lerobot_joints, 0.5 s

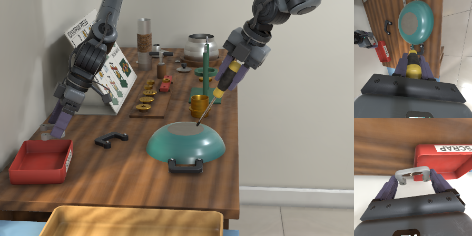R joints 19 15 -69 60 10 -50 76, 462 -123 74, 48 -13 -87, 26 97 0, 85. L joints -3 70 -87 126 18 -29 112, 124 188 232, 28 -41 -86, -50 70 -50, 30. Torso joints 740. Base. Camera 904 1323 643, -46 -82 -35, -87 49 -1
{"right_j1.pos": 19.3, "right_j2.pos": 15.1, "right_j3.pos": -69.2, "right_j4.pos": 60.5, "right_j5.pos": 9.9, "right_j6.pos": -49.7, "right_j7.pos": 76.1, "right_grip.pos": 90, "left_j1.pos": -2.6, "left_j2.pos": 70.0, "left_j3.pos": -87.0, "left_j4.pos": 126.3, "left_j5.pos": 18.3, "left_j6.pos": -29.2, "left_j7.pos": 111.6, "left_grip.pos": 32, "t1.pos": 739.6, "forward.pos": 0.0, "left.pos": 0.0, "turn_left.pos": 0.0}

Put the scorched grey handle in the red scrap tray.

{"right_j1.pos": 19.1, "right_j2.pos": 15.4, "right_j3.pos": -69.2, "right_j4.pos": 60.8, "right_j5.pos": 9.9, "right_j6.pos": -49.8, "right_j7.pos": 76.0, "right_grip.pos": 80, "left_j1.pos": -2.8, "left_j2.pos": 69.8, "left_j3.pos": -87.1, "left_j4.pos": 126.2, "left_j5.pos": 18.5, "left_j6.pos": -29.2, "left_j7.pos": 111.4, "left_grip.pos": 0, "t1.pos": 739.6, "forward.pos": 41.2, "left.pos": 51.1, "turn_left.pos": 0.0}
